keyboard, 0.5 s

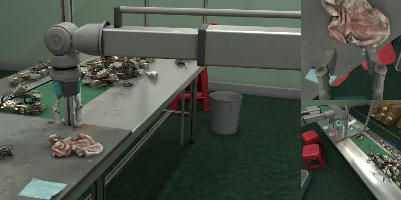R -196 366 982, 1 100 0, 90 -1 44, 38. Camera 1217, 0 31 95, 100 -1 0

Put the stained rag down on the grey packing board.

> r20
